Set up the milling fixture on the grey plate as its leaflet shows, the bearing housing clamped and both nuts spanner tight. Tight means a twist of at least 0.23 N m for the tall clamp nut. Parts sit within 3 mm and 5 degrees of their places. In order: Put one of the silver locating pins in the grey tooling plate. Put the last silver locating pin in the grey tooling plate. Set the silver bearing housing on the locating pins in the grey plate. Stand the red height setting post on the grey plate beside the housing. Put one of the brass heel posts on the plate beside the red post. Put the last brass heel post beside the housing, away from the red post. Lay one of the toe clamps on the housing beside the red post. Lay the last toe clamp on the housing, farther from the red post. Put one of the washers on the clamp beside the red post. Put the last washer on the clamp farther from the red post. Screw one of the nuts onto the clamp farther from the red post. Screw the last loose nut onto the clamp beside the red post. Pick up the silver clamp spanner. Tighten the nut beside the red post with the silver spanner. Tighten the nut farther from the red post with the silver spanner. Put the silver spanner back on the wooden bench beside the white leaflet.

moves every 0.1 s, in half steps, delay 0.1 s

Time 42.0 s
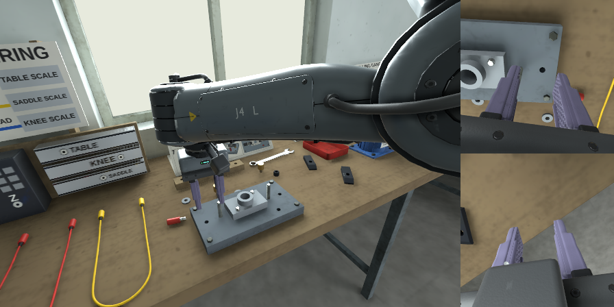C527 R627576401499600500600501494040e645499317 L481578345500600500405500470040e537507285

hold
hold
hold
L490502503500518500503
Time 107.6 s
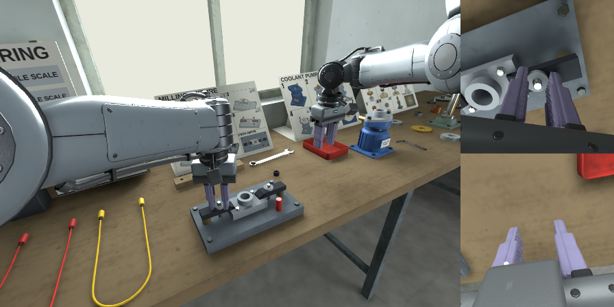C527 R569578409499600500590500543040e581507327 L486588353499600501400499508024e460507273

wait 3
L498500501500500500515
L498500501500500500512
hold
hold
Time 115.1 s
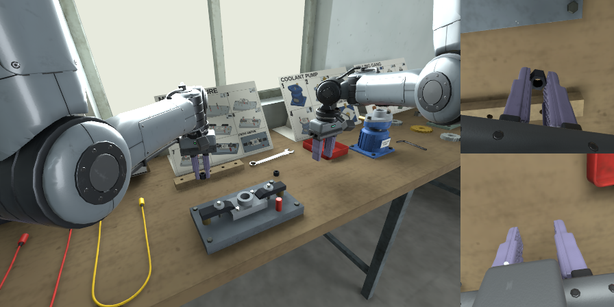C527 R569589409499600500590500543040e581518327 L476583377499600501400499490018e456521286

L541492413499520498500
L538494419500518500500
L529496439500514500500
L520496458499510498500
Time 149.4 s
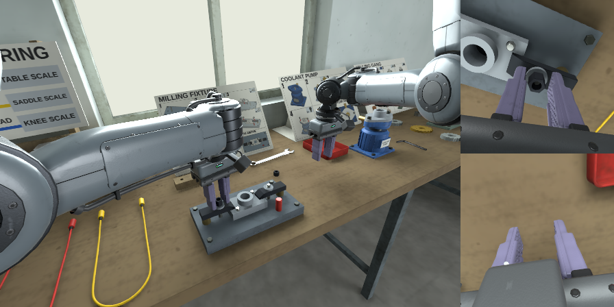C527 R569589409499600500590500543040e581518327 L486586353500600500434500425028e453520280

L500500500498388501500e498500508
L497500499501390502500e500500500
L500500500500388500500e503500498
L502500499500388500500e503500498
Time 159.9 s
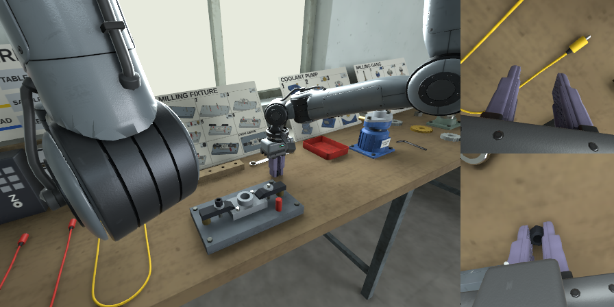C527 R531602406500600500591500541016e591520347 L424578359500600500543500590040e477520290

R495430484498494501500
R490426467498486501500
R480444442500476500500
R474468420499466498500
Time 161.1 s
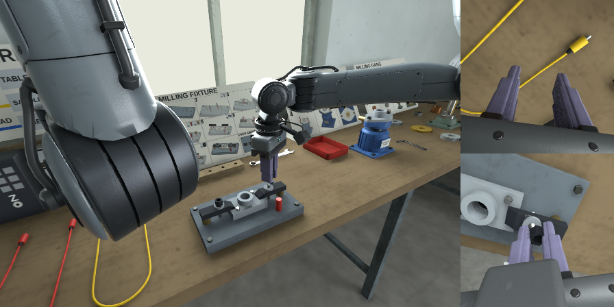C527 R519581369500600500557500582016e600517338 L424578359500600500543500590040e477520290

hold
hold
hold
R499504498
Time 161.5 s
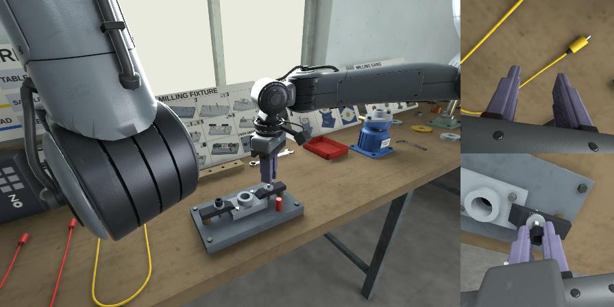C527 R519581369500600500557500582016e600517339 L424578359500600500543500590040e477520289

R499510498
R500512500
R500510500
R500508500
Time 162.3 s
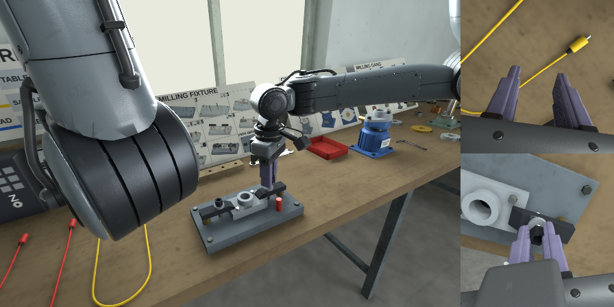C527 R519584369500600500557500582016e601517342 L424578359500600500543500590040e477520289

hold
hold
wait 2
R500500500500518500500
R498502501500554500500
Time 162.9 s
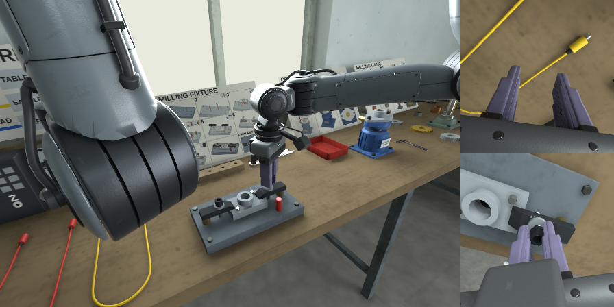C527 R519584369500600500558500581016e601517342 L424578359500600500543500590040e477520290

R498502501498582501500
R498502501501592502500
R498502501500592500500
R498502501500594500500
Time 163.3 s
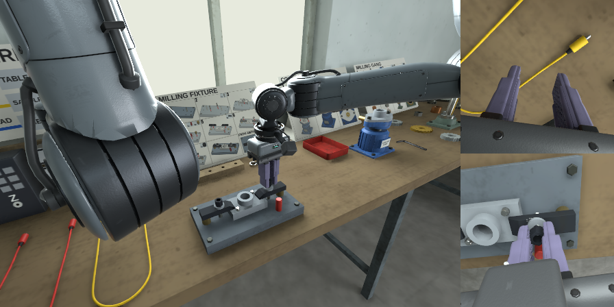C527 R519584369500600500594500533016e603516342 L424578359500600500543500590040e477520290

R499502503501594502500
R499502503501594502500
R499502503500592500500
R499502503500592500500
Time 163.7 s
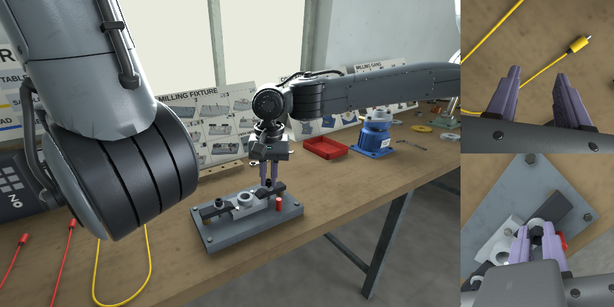C527 R519584369500600500593500464016e604516343 L424578359500600500543500590040e477520289

R499502503501592502500
R499502503501594502500
R499502503500594500500
R499502503502592499500
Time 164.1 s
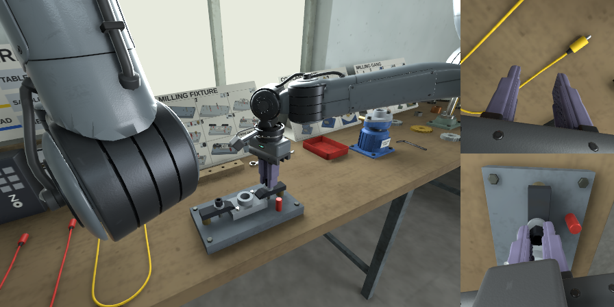C527 R519584369500600500547500412016e604516344 L424578359500600500543500590040e477520289

R499502503502592499500
R499500503500594500500
R501502502500592500500
R501502502502588499500
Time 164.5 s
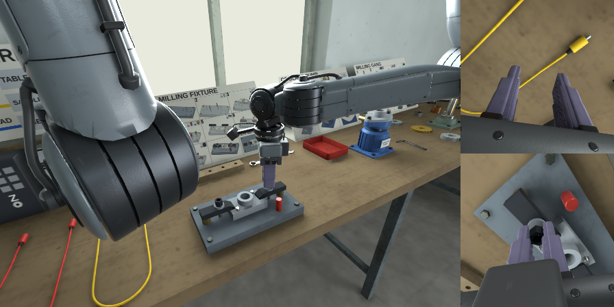C527 R519584369500600500478500403016e601517346 L424578359500600500543500590040e477520289

R501502502500560500500
R501502502500524500500
hold
hold
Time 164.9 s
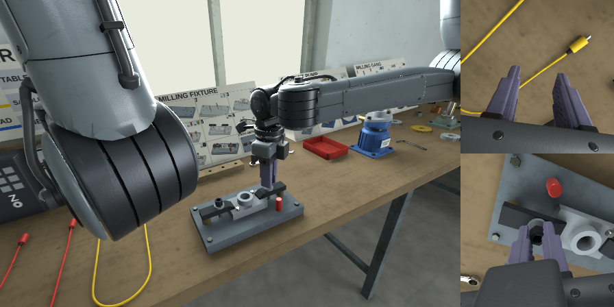C527 R519584369500600500445500417016e600518346 L424578359500600500543500590040e477520289

R500500500500500500500
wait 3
R500500500500498500515
R500500500500498500512
R500500500500500500500
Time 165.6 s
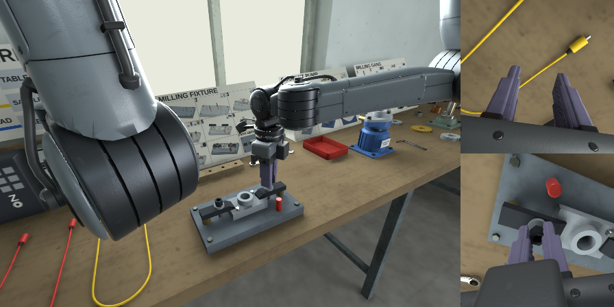C527 R519584369500600500445500417016e600518346 L424578359500600500543500590040e477520290

hold
hold
hold
R500500500500488500500
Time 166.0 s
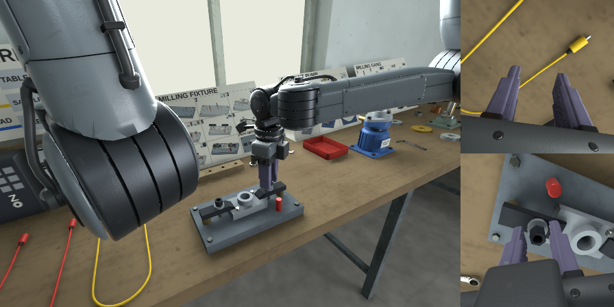C527 R519584369500600500445500417028e600518346 L424578359500600500543500590040e477520290

R501500502502446499500
R501500502502406499500
R499500503500390500500
R500502500498388501500
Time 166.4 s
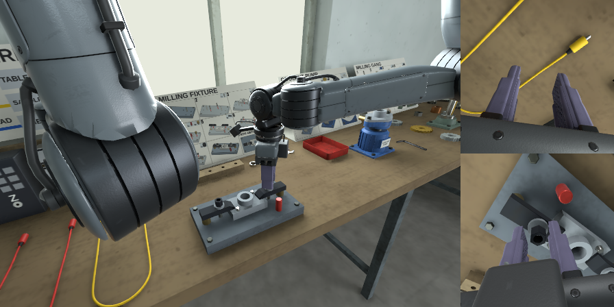C527 R519584369501600501480501402028e602517348 L424578359500600500543500590040e477520290

R499500498498390501500
R499500498500390500500
R500500500500388500500
R500500500500388500500
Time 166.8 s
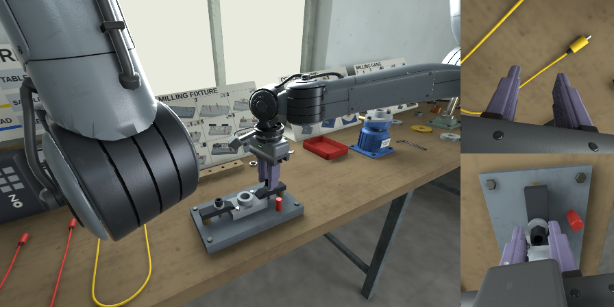C527 R519584369500600501562500421028e604516345 L424578359500600500543500590040e477520290

R499500498498390501500
R500500500498390501500
R500500500500390500500
R500500500500388500500
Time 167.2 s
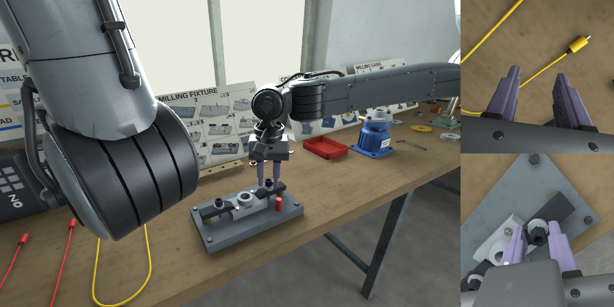C527 R519584369499600500600501506028e605516343 L424578359500600500543500590040e477520290

R501500502500388500500
R501500497500388500500
R500500500500388500500
R499500503500390500500
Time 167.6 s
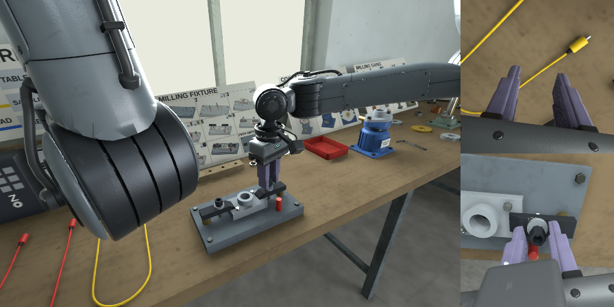C527 R519584369499600500560500580028e603516342 L424578359500600500543500590040e477520289

R500500500499390498500
R499500498499388498500
R499500498500388500500
R500500500500390500500
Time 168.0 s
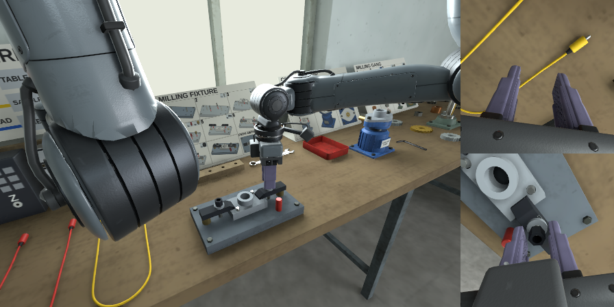C527 R519584369500600500489500599028e599517342 L424578359500600500543500590040e477520289

R501500502500390500500
R500500500500388500500
R500500500500388500500e487504501
R500500500499390498500e494502494
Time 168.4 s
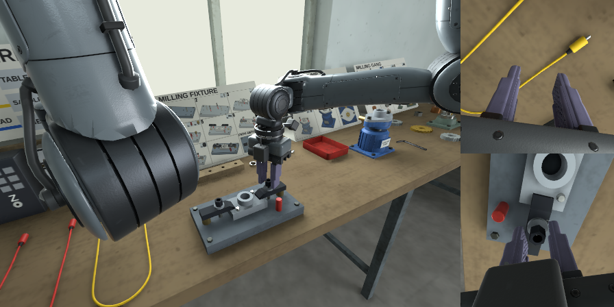C527 R519584369500600500417500556028e595519344 L424578359500600500543500590040e477520289

R501502497499388498500e498500497
R500500500500388500500e502500503
R499500503500388500500e505500504
R500500500500388500500e504500502
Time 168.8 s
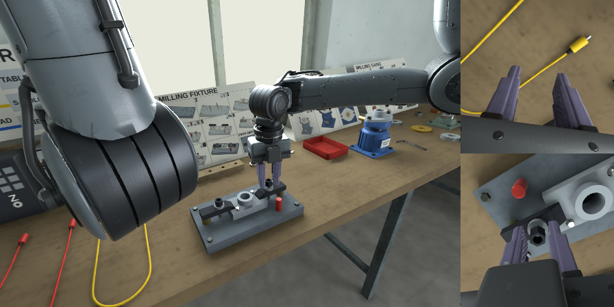C527 R519584369500600500403500474028e594519343 L424578359500600500543500590040e477520289

R501500497500388500500e502502503
R500500500500388500500e503500505
R499500503500388500500e503500505
R501500502500388500500e500500504
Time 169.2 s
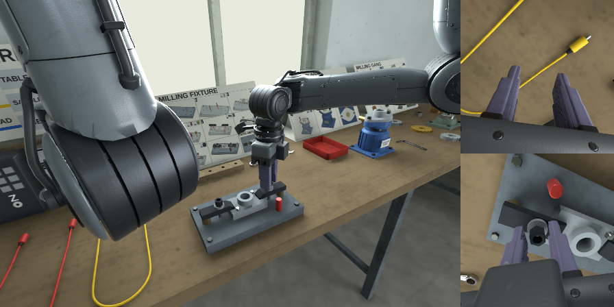C527 R519584369501600500457501410028e594519344 L424578359500600500543500590040e477520289

R500500500500388500500
R500500500500398500472e493502504
R498500501500440500500
R502500499498482501500
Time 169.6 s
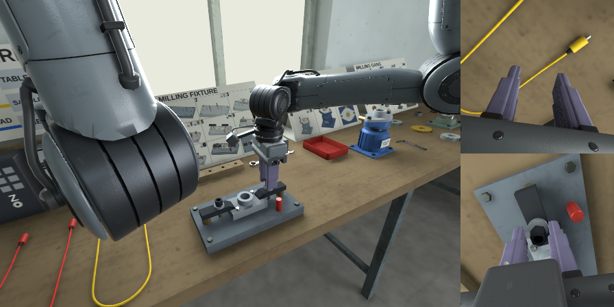C527 R519584369500600501542501409028e594520346 L424577359500600500543500590040e477520290

hold
R500500500
hold
hold
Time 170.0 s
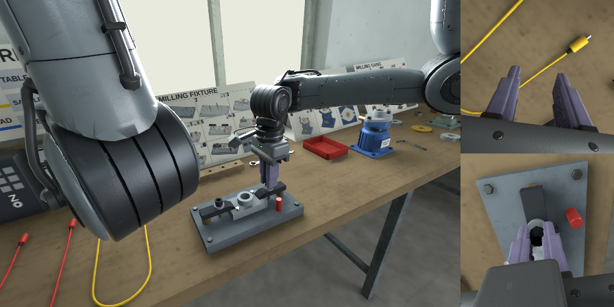C527 R519584369500600500545500411016e594519345 L424578359500600500543500590040e477520290

hold
R498500501500548500500
R498500501500596500500
R498500501500612500500
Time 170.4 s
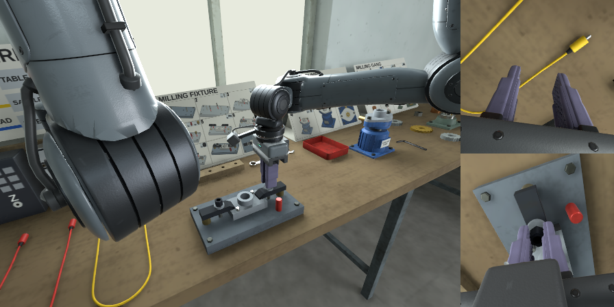C527 R519584369500600500521500402016e594519345 L424578359500600500543500590040e477520290

R498500501500612500500
R498500501500610500500
R498500501500612500500
R499500503500612500500
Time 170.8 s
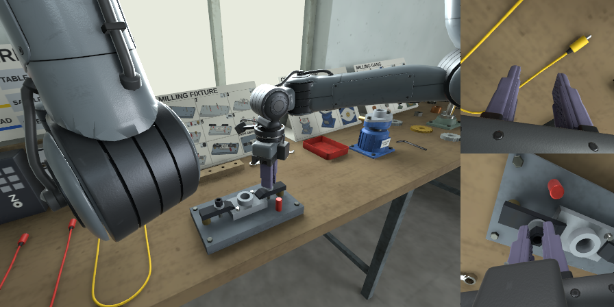C527 R519584368500600500440500420016e599518343 L424578359500600500543500590040e477520290

R499500503500612500500
R499500503500612500500
R499500503500610500500
R499500503500610500500
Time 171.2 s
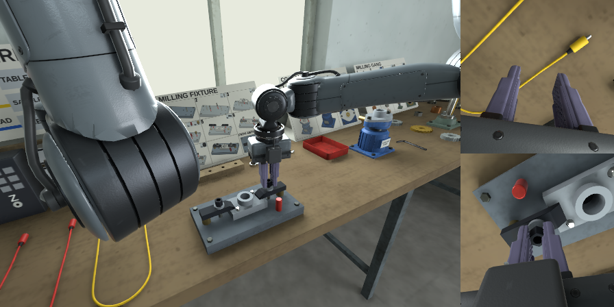C527 R519584368500600500400500505016e603516342 L424578359500600500543500590040e477520290

R499500503500612500500
R499500503500612500500
R501500502500612500500
R501500502500612500500
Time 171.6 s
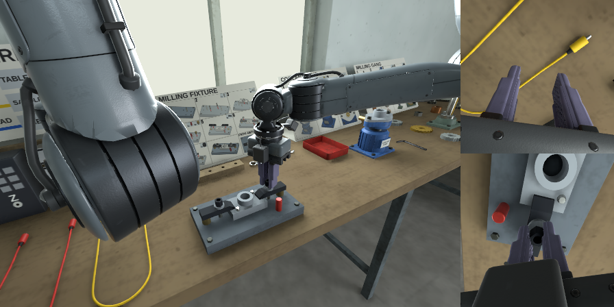C527 R519584368500600500439500579016e604516343 L424578359500600500543500590040e477520290

R501500502500612500500
R501500502500612500500
R501500502500612500500
R501500502500610500500
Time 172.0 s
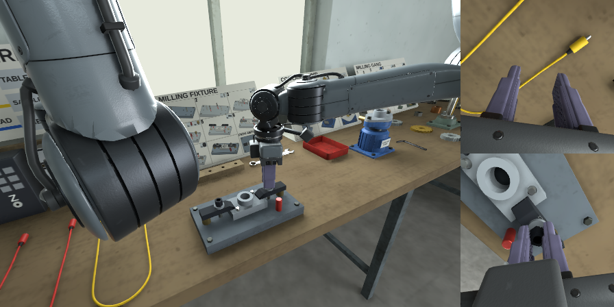C527 R519584369500600500521500598016e604516344 L424577359500600500543500590040e477520290

R501500502500610500500e482506506
R501500502500612500500
R500500500500612500500
R500500500500610500500
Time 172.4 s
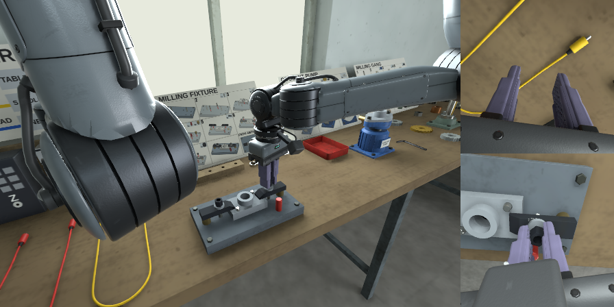C527 R519584369500600500588500548016e600517346 L424578359500600500543500590040e477520289

R500500500500612500500
R500500500500612500500
R500500500500612500500e484506500
R500500500500610500500e496502500
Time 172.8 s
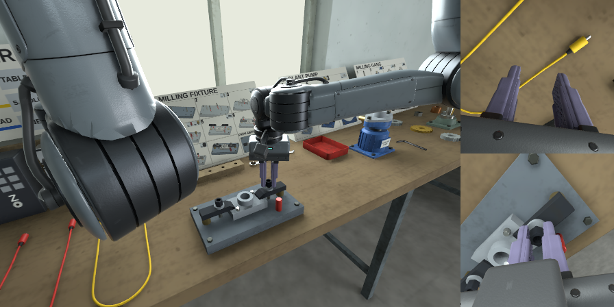C527 R519584369500600500597500475016e596519347 L424578359500600500543500590040e477520289

R500500500500612500500e500502500
R500500500500612500500e499500503
R498500501500612500500e501500502
R498500501500612500500e501500502
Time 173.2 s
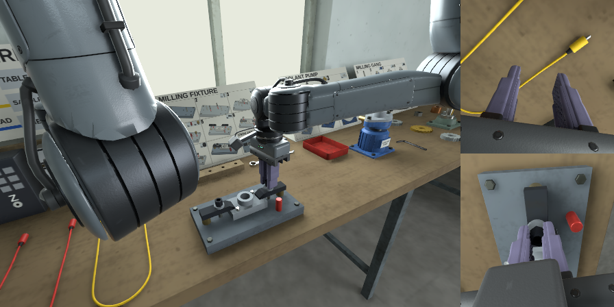C527 R519584369500600500535500406016e596519347 L424578359500600500543500590040e477520289

R498500501500612500500e500500504
R498500501502612499500e500502504
R498500501502604499515e499502505
R498500501500564500512
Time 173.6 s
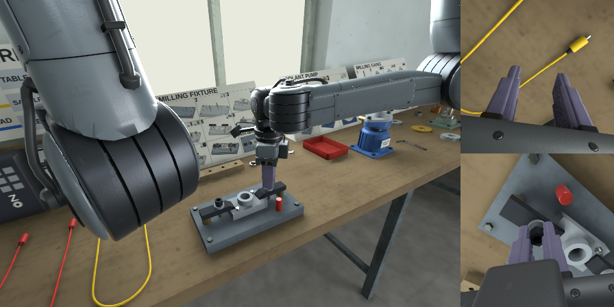C527 R519585368500600500453500412016e595519347 L424578359500600500543500590040e477520289

R499500503500522500500
hold
hold
hold
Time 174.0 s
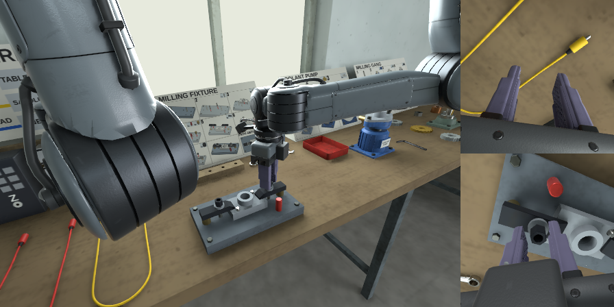C527 R519584369500600500445500417028e595519347 L424578359500600500543500590040e477520289

hold
hold
R500500500500452500500
R500500500500404500500
R502500499500390500500
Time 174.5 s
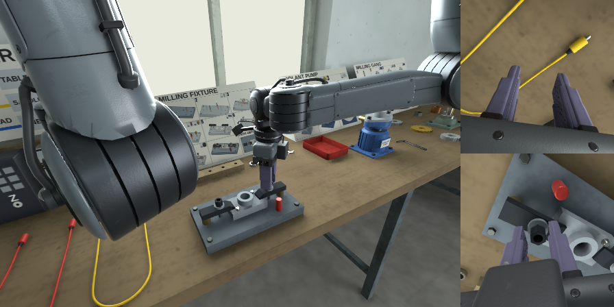C527 R519585369501600500478500402028e597518347 L424578359500600500543500590040e477520289

R500498500500388500500
R500500500500388500500
R499500498498388501500
R499500498499390503500
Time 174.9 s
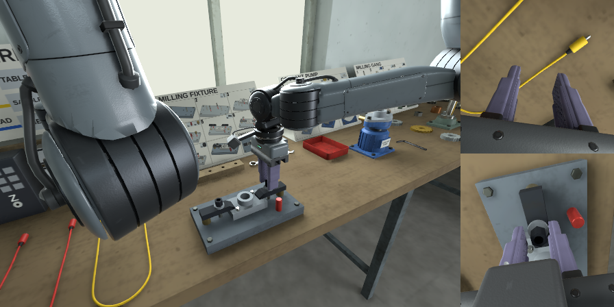C527 R519585369501600500560500420028e602517346 L424578359500600500543500590040e477520290

R500500500499390503500
R501500502500390500500
R500500500500388500500
R500498500500388500500
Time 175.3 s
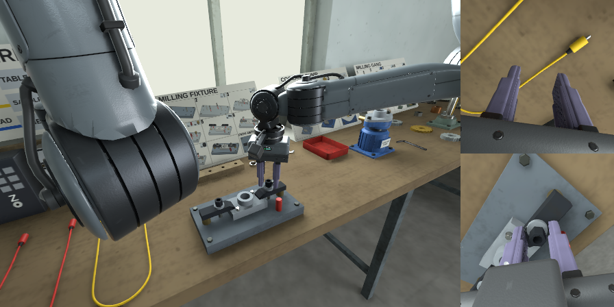C527 R519585369500600500600500494028e604516344 L424578359500600500543500590040e477520289

R499498498500388500500
R500500500500388500500
R500502500500390500500
R499500498499390498500
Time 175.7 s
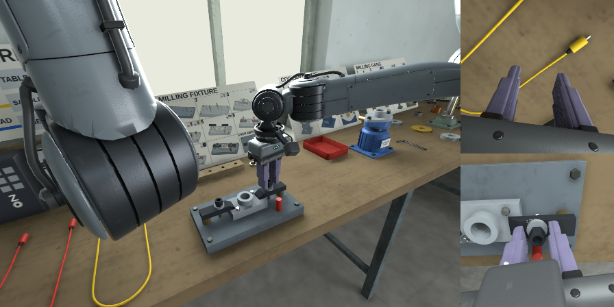C527 R519585369499600500570500572028e605515343 L424578359500600500543500590040e477520289

R500500500499388498500
R500500500498388501500
R500500500498390501500
R500500500500390500500
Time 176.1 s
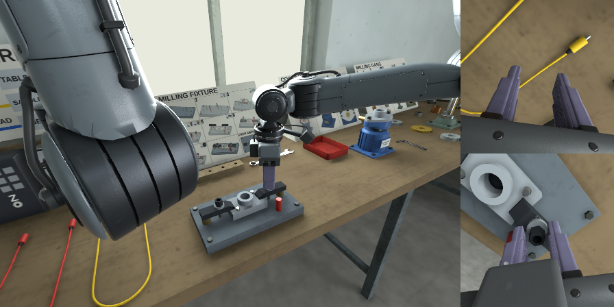C527 R519585369500600499491501600028e602516342 L424578359500600500543500590040e477520289

R498500501500388500500
R500500500500388500500e473510505
R500500500500390500500
R498500501500390500500
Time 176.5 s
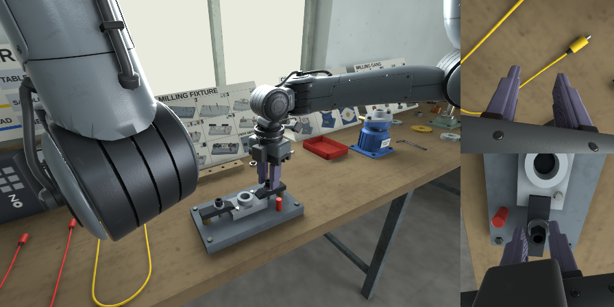C527 R519584369500600500419500558028e597518344 L424578359500600500543500590040e477520289

R500500500499388498500
R500500500500388500500e488504503
R499500498500390500500e504500502
R503502498500388500500e501500502
